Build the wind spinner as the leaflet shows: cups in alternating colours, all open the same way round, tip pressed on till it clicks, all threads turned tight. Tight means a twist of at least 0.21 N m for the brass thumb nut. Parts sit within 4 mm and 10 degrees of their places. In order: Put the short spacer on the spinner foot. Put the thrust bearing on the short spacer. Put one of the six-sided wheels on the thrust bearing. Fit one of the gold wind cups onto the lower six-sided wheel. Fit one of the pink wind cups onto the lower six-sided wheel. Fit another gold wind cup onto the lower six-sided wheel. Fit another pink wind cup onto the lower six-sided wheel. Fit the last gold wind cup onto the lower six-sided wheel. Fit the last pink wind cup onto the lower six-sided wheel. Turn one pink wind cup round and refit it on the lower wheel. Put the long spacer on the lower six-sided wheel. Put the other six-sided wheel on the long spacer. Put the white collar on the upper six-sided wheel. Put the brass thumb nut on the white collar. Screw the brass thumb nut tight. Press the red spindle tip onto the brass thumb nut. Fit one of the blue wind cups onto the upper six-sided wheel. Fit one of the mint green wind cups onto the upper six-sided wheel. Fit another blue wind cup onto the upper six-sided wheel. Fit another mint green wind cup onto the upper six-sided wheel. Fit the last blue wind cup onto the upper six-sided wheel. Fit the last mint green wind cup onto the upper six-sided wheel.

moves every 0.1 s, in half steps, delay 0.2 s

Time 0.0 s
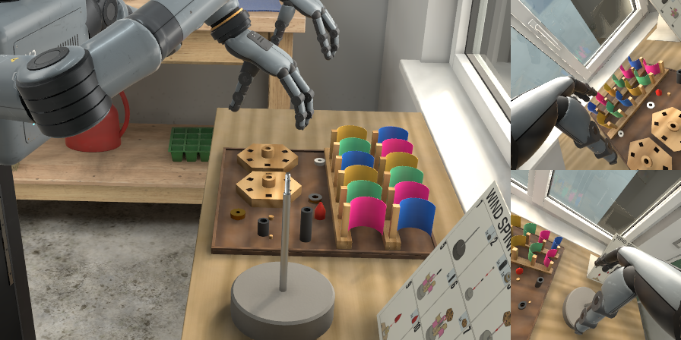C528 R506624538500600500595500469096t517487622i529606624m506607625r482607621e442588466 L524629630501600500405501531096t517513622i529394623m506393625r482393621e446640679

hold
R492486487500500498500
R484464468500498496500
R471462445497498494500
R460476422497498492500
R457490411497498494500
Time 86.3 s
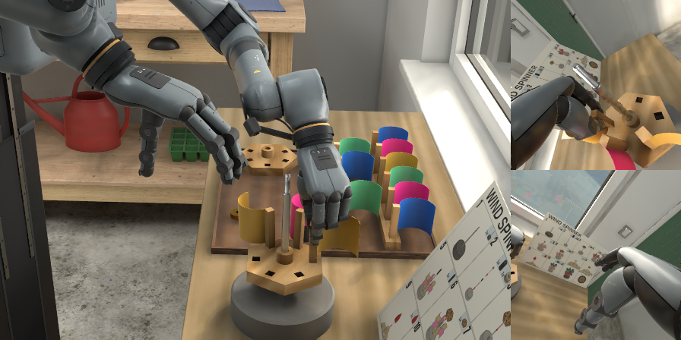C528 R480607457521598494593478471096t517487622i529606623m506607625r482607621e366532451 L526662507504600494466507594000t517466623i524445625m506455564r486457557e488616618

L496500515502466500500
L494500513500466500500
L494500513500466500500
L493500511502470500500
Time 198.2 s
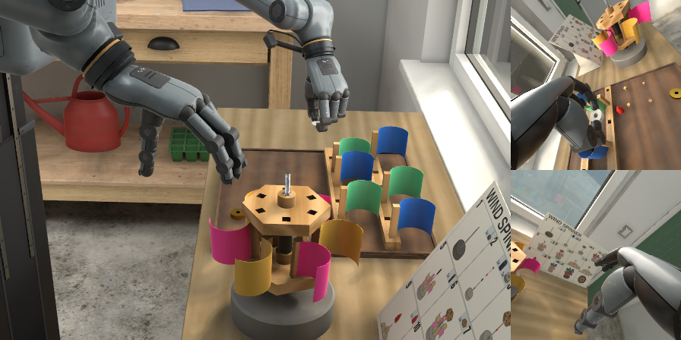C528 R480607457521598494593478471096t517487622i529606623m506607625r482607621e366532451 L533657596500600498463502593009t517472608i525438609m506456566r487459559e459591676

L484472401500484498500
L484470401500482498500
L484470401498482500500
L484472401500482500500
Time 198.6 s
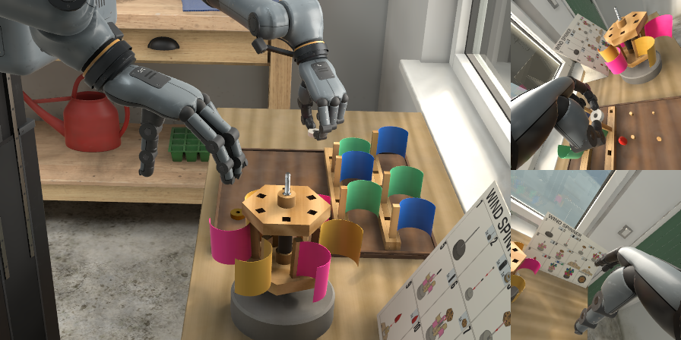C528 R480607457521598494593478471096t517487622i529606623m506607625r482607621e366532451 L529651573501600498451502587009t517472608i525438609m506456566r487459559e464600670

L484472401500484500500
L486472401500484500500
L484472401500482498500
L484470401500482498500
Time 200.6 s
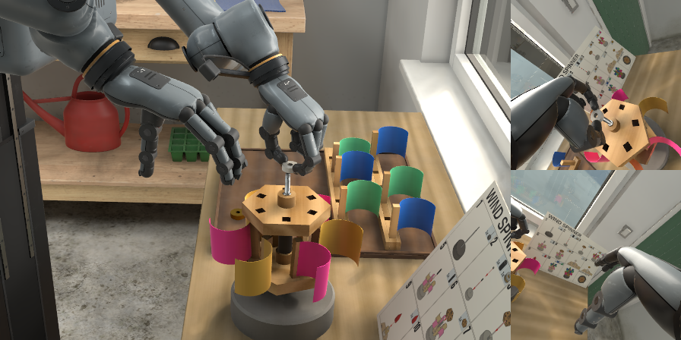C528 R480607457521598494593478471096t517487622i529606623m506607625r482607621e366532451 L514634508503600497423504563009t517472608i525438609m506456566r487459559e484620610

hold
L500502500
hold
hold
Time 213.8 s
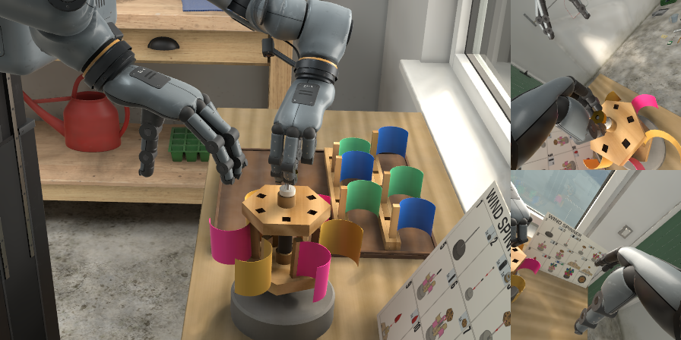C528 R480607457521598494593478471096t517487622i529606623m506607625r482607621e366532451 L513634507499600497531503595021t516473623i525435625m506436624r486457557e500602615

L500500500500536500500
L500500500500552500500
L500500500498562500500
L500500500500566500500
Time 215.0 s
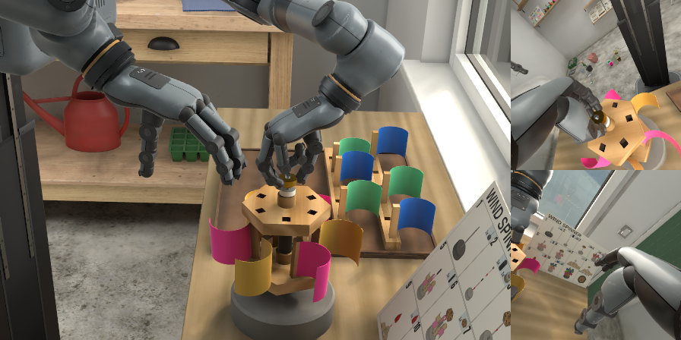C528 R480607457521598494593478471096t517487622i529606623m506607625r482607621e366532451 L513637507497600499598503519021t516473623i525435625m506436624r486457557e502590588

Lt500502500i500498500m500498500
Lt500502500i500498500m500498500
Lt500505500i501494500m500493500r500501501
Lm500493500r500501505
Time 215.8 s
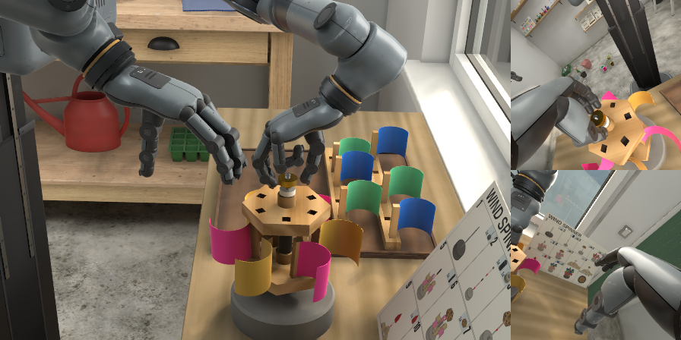C528 R480607457521598494593478471096t517487622i529606623m506607625r482607621e366532451 L513637508497600499599503512035t516479623i526428625m506428624r487458560e502589586

L500502500500468500500
L498506500502436500500r500500501e508528569
L498504502502410500500r500500501
L498500504500392500500
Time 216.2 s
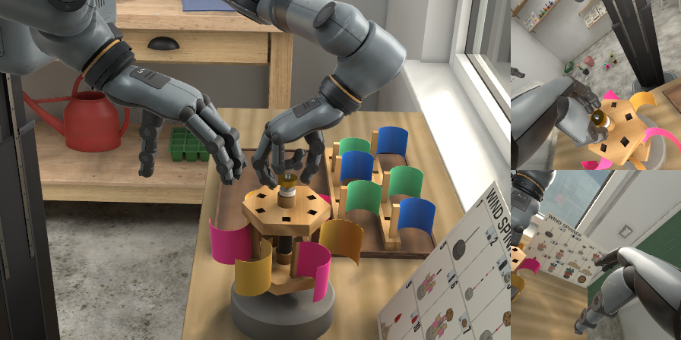C528 R480607457521598494593478471096t517487622i529606623m506607625r482607621e366532451 L513637507497600499599503516037t517480623i526426625m506427624r487460566e502591589

L498500502498384500500
L498500500498384498500
L498498498500388498500
L496498497500390500500e462548535
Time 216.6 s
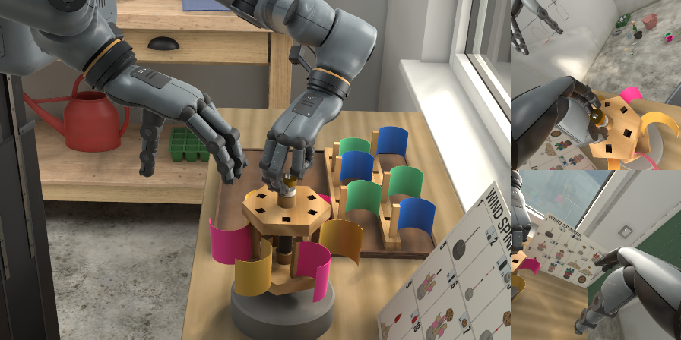C528 R480607457521598494593478471096t517487622i529606623m506607625r482607621e366532451 L513638508498600499554502584037t517480623i526426625m506427624r487460567e502599611

L498500496498388500500
L500500496498386498500
L502500498500384498500
L500498496502386498500
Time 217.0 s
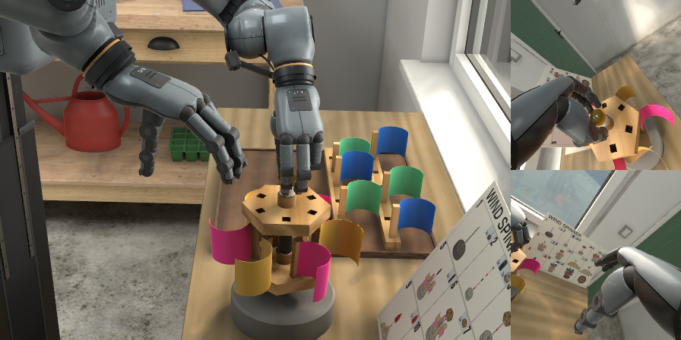C528 R480607457521598494593478471096t517487622i529606623m506607625r482607621e366532451 L513637507500600498472502596037t517480623i526426625m506427624r487460567e494609619

L500498496502400498500
L502498498502418496500
L500500500502450498500
hold
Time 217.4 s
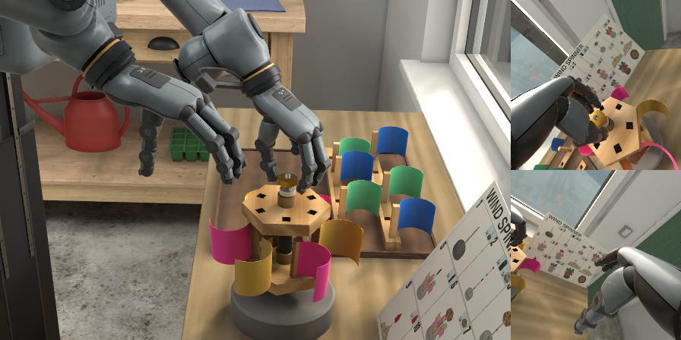C528 R480607457521598494593478471096t517487622i529606623m506607625r482607621e366532451 L513637507501600498414502551037t517480623i526426625m506427624r487460567e486619605

hold
hold
L500500502502500498500t500498500i500502500m500502500
Lt500496500i500505500m500505500
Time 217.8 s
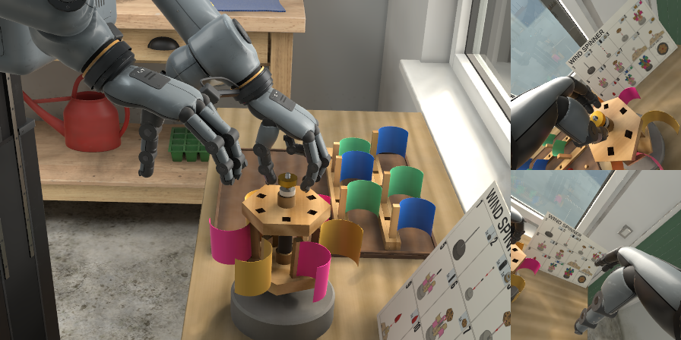C528 R480607457521598494593478471096t517487622i529606623m506607625r482607621e366532451 L513637507502600499403502523037t517480623i526426625m506427624r487460567e483620599

Lt500496500i500505500
Lt500496500i500505500m500505500
Lt500501500i499505500m500505500
Li499505500m500505500
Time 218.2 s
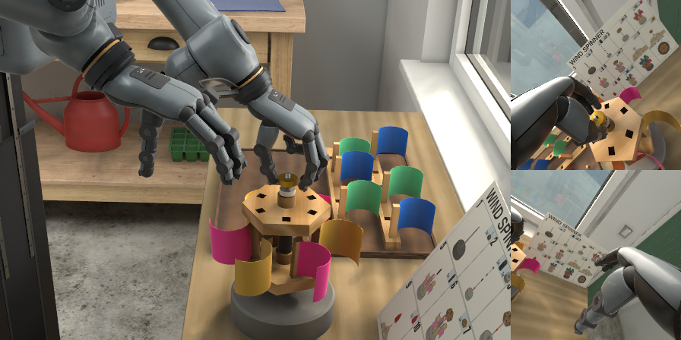C528 R480607457521598494593478471096t517487622i529606623m506607625r482607621e366532451 L513637507503600500403503523031t517477623i526430625m506430624r487460567e483620599

Li499506500m500505500
Li500501500m500505500
Lt500499500i500502499m500501500
L498500500500504500500t500493499i500504499m500502499r500500499
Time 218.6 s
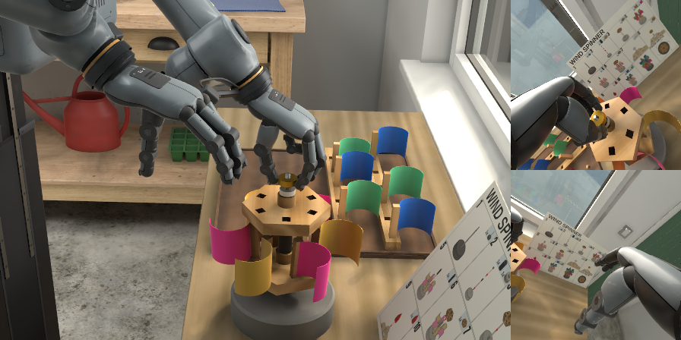C528 R480607457521598494593478471096t517487622i529606623m506607625r482607621e366532451 L514637507503600500403503523025t517478623i525436625m506436625r487460567e483620599

L496500502500530500500t501488498i499506498m500504498r500500497
L496500502500562500500m500505498e525488557
L498500502500588500500t500489498i499508498m500507497r500500497
L498500502498606500500t500488498i499509498r500500497
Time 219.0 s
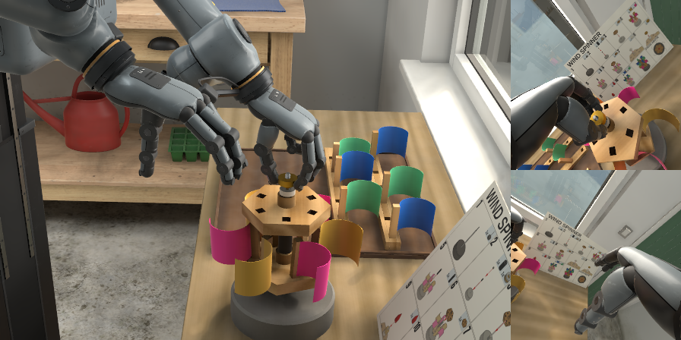C528 R480607457521598494593478471096t517487622i529606623m506607625r482607621e366532451 L513637507503600500405503532022t517476623i525437625m506437625r487460566e484619602

L497502504498612502500t500486497m500508497r500500497
L497502504498614502500i499510497r500500497
L498502504498612502500r500500497
L500502504498608502500
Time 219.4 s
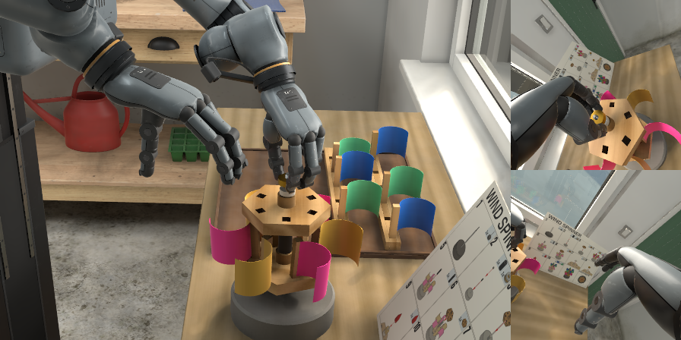C528 R480607457521598494593478471096t517487622i529606623m506607625r482607621e366532451 L513637507502600498453503588021t517474623i525436625m506437625r487460562e492612617

L500502504500608502500m500509496r500499498
L503502506500612500500
R502500502 L503502506498612502500
L503500506500612502500r500499499
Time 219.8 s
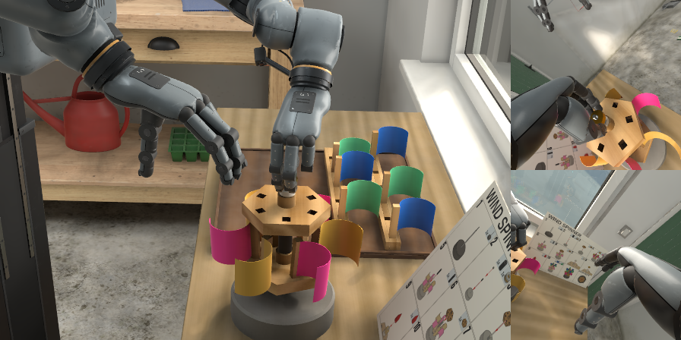C528 R480607457521598494593478470096t517487622i529606623m506607625r482607621e366532451 L513637507500600497535503594021t517474623i525437625m506437625r487459558e501599616

L502500504500600502500
L502500504500580502500t501490497i499508497m500508497
L502500504500554500500t500496499i500503499m500503499
R500498502 L502500504502530498500t500501500i500499500m500499500r500501501
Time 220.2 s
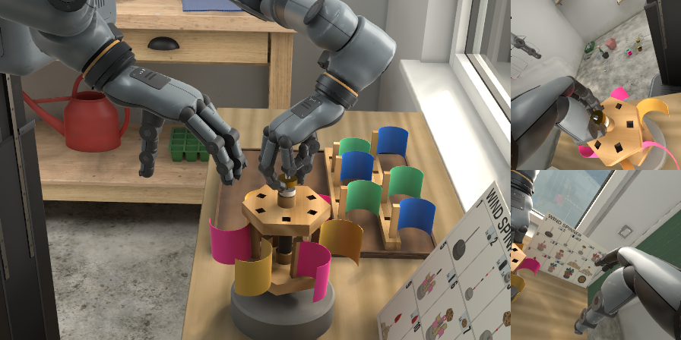C528 R480607457521598494593478470096t517487622i529606623m506607625r482607621e366532451 L513637507497600498592504539021t517474623i525437625m506437624r487458557e504591596

R500498502 L502500504502512500500i500499500
L502500502500500500500t500502500i500498500m500498500
R500500502 L502500502500472500500t500502500i500498500m500498500
L500500502502440500500t500505500i501494500m500495500r500500501
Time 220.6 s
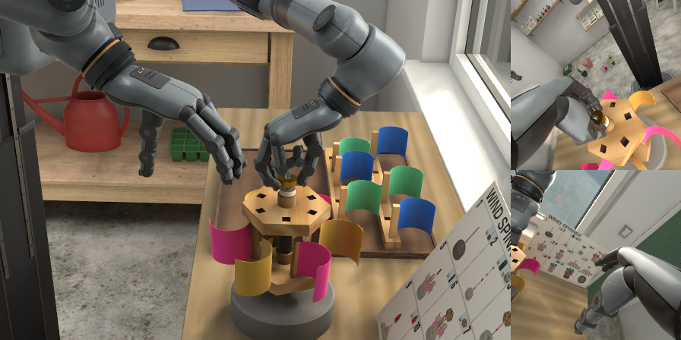C528 R480607457521598494593478471096t517487622i529606623m506607625r482607621e366532451 L513637508496600499599504513024t516475623i525435625m506435625r487459558e503588587

L500500502500412500500t500505500i501491499m500492499r500501504
L498500502500394500500t500502500r500501506
L498500502500388500500i500497500m500497500r500501506
L496498500500390500500r500500504
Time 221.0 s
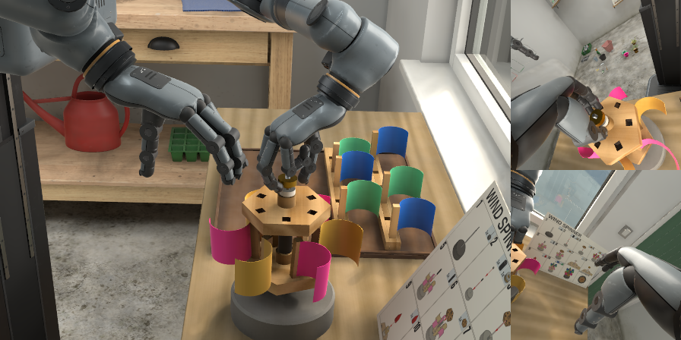C528 R480607457521598494593478471096t517487622i529606623m506607625r482607621e366532451 L513638508498600498586503552034t516480623i526429625m506429625r487459559e504593600

L496498498498392500500i500501500r500500503
L496500497498394498500i500501500
L498500496500394498500
L498500496500390498500
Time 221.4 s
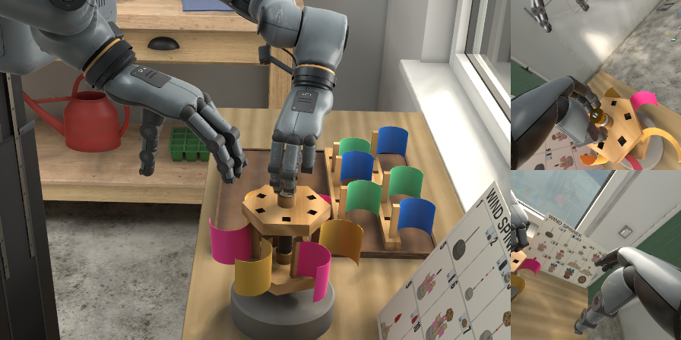C528 R480607457521598494593478471096t517487622i529606623m506607625r482607621e366532451 L513637508500600498518502598038t516480623i526426625m506426625r487460566e501600619

L500500496500386498500
L502498496500384498500m500501500
L500498496502394498500t500496500i500505500m500505500
L500500496502410498500m500505500
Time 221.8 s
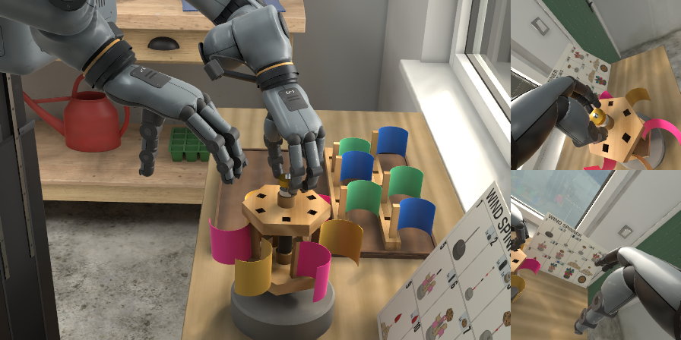C528 R480607457521598494593478471096t517487622i529606623m506607625r482607621e366532451 L513637508502600498439503579037t516480623i526426625m506426625r487460567e493611616

L500500498502440498500t500496500i500505500m500505500
L498500500502476498500t501500500i500505500m500505500
Lt501501500i500505500m500505500
Li500505500m500505500
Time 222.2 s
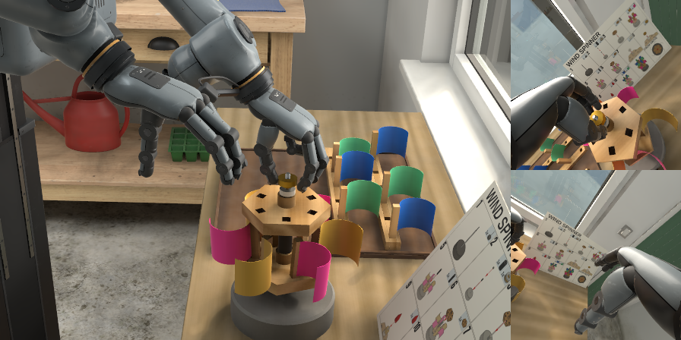C528 R480607457521598494593478471096t517487622i529606623m506607625r482607621e366532451 L513637507503600499403503525029t516477623i526431625m506431625r487460567e486618601

Lt500501500i500505500m500505500
L500500500i500500499m500505500
L500500500502518500500t500499500i500501499m500501499
L498500500500550500500t500493499i500504499m500503498r500500499
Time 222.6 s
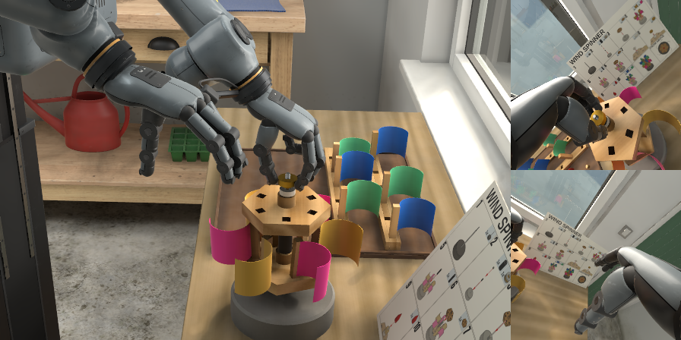C528 R480607457521598494593478471096t517487622i529606623m506607625r482607621e366532451 L513637507503600499403503523025t517478623i525435625m506437625r487460567e486618600

L496500502498578500500t501488498i499507499m500504498r500500497
L496500502498600502500t500491498i499506499e532468581
L498500502500610502500t500491498i499507498m500505498r500500497
L498500504498614500500t500490498i499509498m500506498r500500497
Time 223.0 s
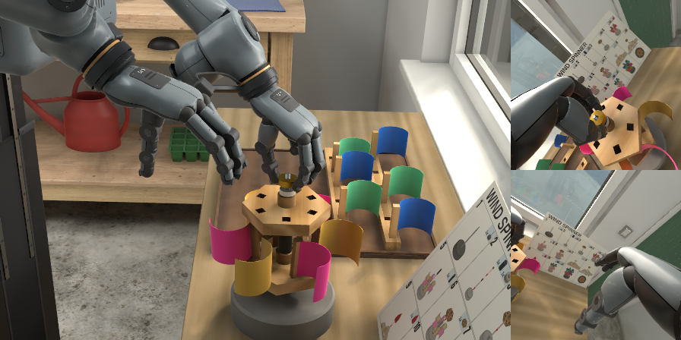C528 R480607457521598494593478471096t517487622i529606623m506607625r482607621e366532451 L513637507504600499416504554022t517475623i525436625m506438624r487460565e489616609

L498500504498612502500t500489497i499510497m500507497r500500497
L498500504500608502500t501487497m500508497r500500497
L500500504498606502500r500500497
L501500506498606502500i499510497
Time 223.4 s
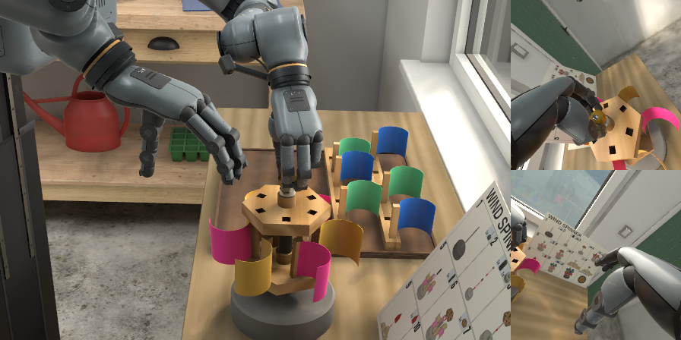C528 R480607457521598494593478471096t517487622i529606623m506607625r482607621e366532451 L513638507502600497476503597021t517474623i525436625m506438624r487460562e498604621

L501500506500608502500r500499498
L503500506500612502500
L503498506500592502500
L503498506500546502500r500499499
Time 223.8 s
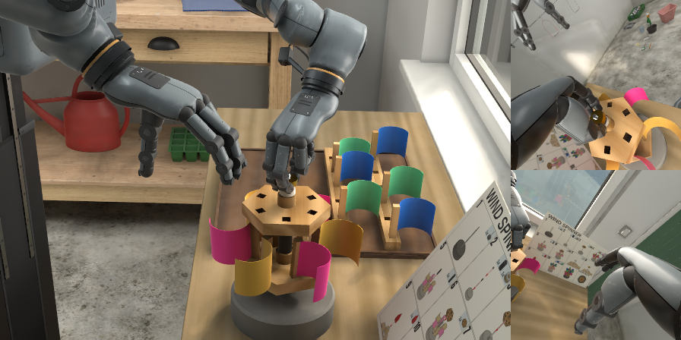C528 R480607457521598494593478470096t517487622i529606623m506607625r482607621e366532451 L513638507499600497563503578021t517474623i525436625m506438625r487460558e504594610

hold
R501498506 L501498506502502500500
hold
R500500500 L502500504
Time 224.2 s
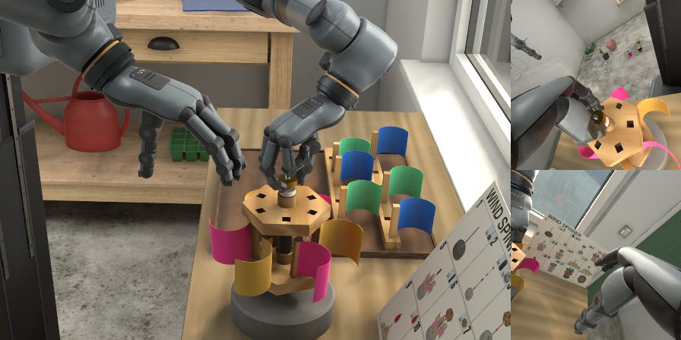C528 R480607456521598494593478471096t517487622i529606623m506607625r482607621e366532451 L513638507497600497589505545021t517474623i525436625m506438625r487458557e505590599

hold
hold
R500498504 L502500504502532498500
L502500504502558498500t502491498i499508498m500506497r500499500
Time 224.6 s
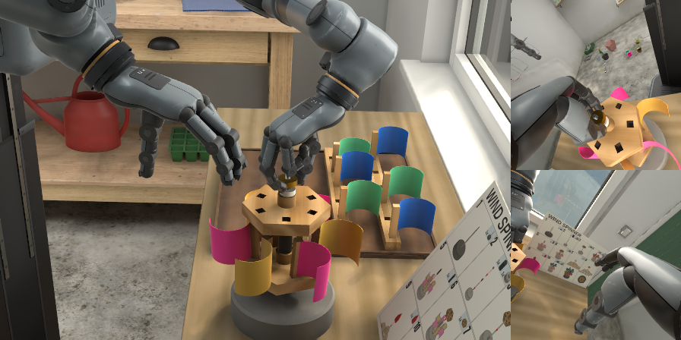C528 R480607456521598494593478471096t517487622i529606623m506607625r482607621e366532451 L513638507497600497589504545021t516474623i525436625m506438625r487458557e505590598

L502500504502548500500t501497499i500503499m500502499
L502500504502528500500t500501500i500499500m500499500r500501500
L502498504500512500500t499501500i500499500m500499500r500501500
Lt499502500i500499500m500498500
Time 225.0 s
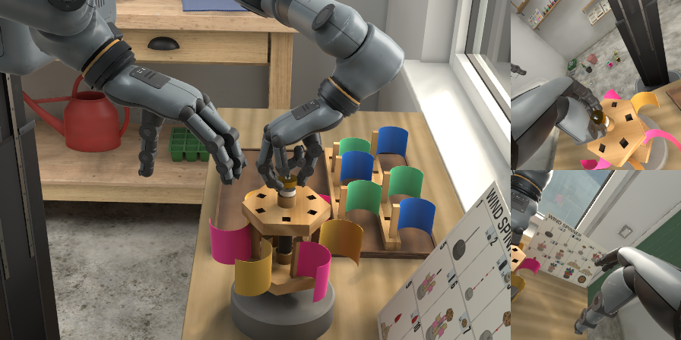C528 R480607457521598494593478471096t517487622i529606623m506607625r482607621e366532451 L513638507497600498598504518022t517475623i525436625m506438625r486457557e504587589

L502500504t500502500i500498500m500498500
Lt500505500i501493500m500493500r500500502
Lt500505500i501492499m500490499r500501505
R500500500 Lt500502500i501495499m500490499r500501505
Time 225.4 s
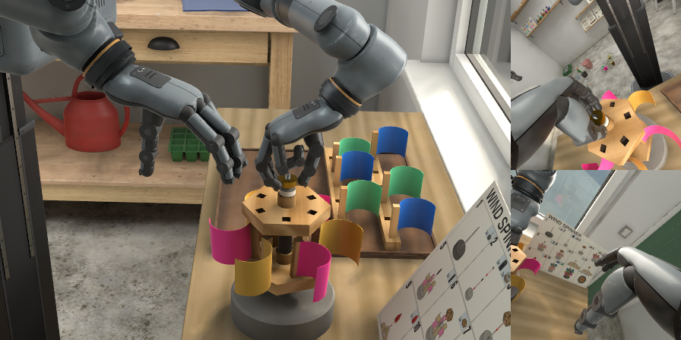C528 R480607457521598494593478471096t517487622i529606623m506607625r482607621e366532451 L513637508496600498599504512026t516476623i525433625m506435625r487458557e503587587

Lm500496500r500501506
Lm500501500r500500505
hold
L498500500500496500500r500500502
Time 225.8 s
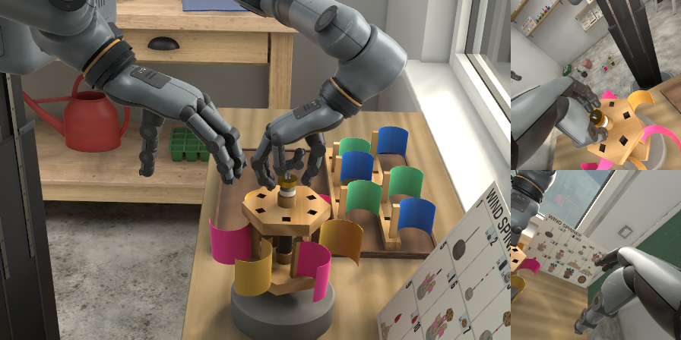C528 R480607457521598494593478471096t517487622i529606623m506607625r482607621e366532451 L513638508496600499599504512039t516480623i526426624m506424624r487459562e503587587

L498500500500468500500i500501500
L500500500502436500500
L500500502502410500500
L498500504500394500500
